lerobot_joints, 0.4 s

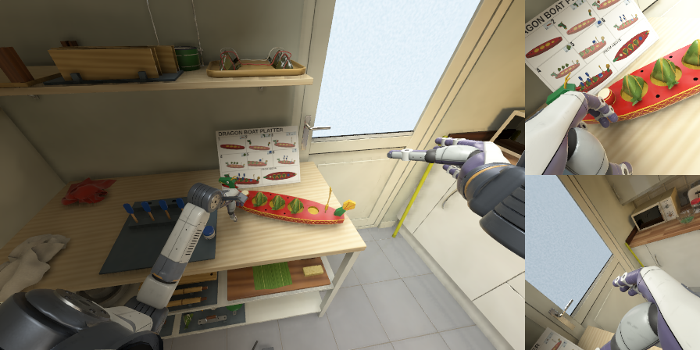R joints 89 48 -69 137 -150 91 -27, 539 -111 489, 70 63 -33, 67 -75 1, 96, tips 15 -12 123, 21 106 124, 4 106 125, -13 107 122, -28 104 102. L joints 8 20 6 114 18 -81 20, 541 323 113, 12 -15 -98, -96 -27 -7, 57, tips 15 -11 124, 23 -83 125, 6 -83 125, -10 -40 66, -22 -39 60. Torso joints 809. Base. Head 24 38. Camera 129 35 673, 72 32 -62, 40 -91 0
{"right_j1.pos": 89.4, "right_j2.pos": 48.4, "right_j3.pos": -68.8, "right_j4.pos": 136.6, "right_j5.pos": -149.5, "right_j6.pos": 90.9, "right_j7.pos": -27.3, "right_grip.pos": 100, "right_thumb_x.pos": 14.9, "right_thumb_y.pos": -12.0, "right_thumb_z.pos": 123.1, "right_index_x.pos": 21.1, "right_index_y.pos": 105.6, "right_index_z.pos": 124.2, "right_middle_x.pos": 3.9, "right_middle_y.pos": 106.3, "right_middle_z.pos": 125.3, "right_ring_x.pos": -12.5, "right_ring_y.pos": 106.7, "right_ring_z.pos": 121.6, "right_little_x.pos": -28.1, "right_little_y.pos": 104.4, "right_little_z.pos": 102.2, "left_j1.pos": 8.1, "left_j2.pos": 20.3, "left_j3.pos": 6.5, "left_j4.pos": 113.9, "left_j5.pos": 18.3, "left_j6.pos": -80.6, "left_j7.pos": 20.5, "left_grip.pos": 59, "left_thumb_x.pos": 15.1, "left_thumb_y.pos": -10.9, "left_thumb_z.pos": 124.2, "left_index_x.pos": 23.5, "left_index_y.pos": -82.6, "left_index_z.pos": 125.4, "left_middle_x.pos": 6.2, "left_middle_y.pos": -82.8, "left_middle_z.pos": 125.1, "left_ring_x.pos": -9.9, "left_ring_y.pos": -40.4, "left_ring_z.pos": 66.1, "left_little_x.pos": -21.5, "left_little_y.pos": -39.4, "left_little_z.pos": 59.7, "t1.pos": 809.0, "forward.pos": 0.0, "left.pos": 0.0, "turn_left.pos": 0.0, "pan.pos": 23.9, "tilt.pos": 38.0}

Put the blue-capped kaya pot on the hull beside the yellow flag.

{"right_j1.pos": 89.4, "right_j2.pos": 48.4, "right_j3.pos": -68.9, "right_j4.pos": 136.5, "right_j5.pos": -149.5, "right_j6.pos": 90.9, "right_j7.pos": -27.2, "right_grip.pos": 100, "right_thumb_x.pos": 14.9, "right_thumb_y.pos": -12.0, "right_thumb_z.pos": 123.1, "right_index_x.pos": 21.1, "right_index_y.pos": 105.6, "right_index_z.pos": 124.3, "right_middle_x.pos": 3.9, "right_middle_y.pos": 106.3, "right_middle_z.pos": 125.3, "right_ring_x.pos": -12.6, "right_ring_y.pos": 106.7, "right_ring_z.pos": 121.6, "right_little_x.pos": -28.1, "right_little_y.pos": 104.3, "right_little_z.pos": 102.2, "left_j1.pos": 0.0, "left_j2.pos": 17.8, "left_j3.pos": 17.4, "left_j4.pos": 119.9, "left_j5.pos": 15.8, "left_j6.pos": -82.3, "left_j7.pos": 29.5, "left_grip.pos": 60, "left_thumb_x.pos": 14.7, "left_thumb_y.pos": -10.1, "left_thumb_z.pos": 124.2, "left_index_x.pos": 23.4, "left_index_y.pos": -82.4, "left_index_z.pos": 125.4, "left_middle_x.pos": 6.2, "left_middle_y.pos": -82.8, "left_middle_z.pos": 125.0, "left_ring_x.pos": -10.0, "left_ring_y.pos": -40.4, "left_ring_z.pos": 66.1, "left_little_x.pos": -20.9, "left_little_y.pos": -39.5, "left_little_z.pos": 59.0, "t1.pos": 809.0, "forward.pos": 0.1, "left.pos": 0.1, "turn_left.pos": 0.0, "pan.pos": 23.8, "tilt.pos": 38.0}
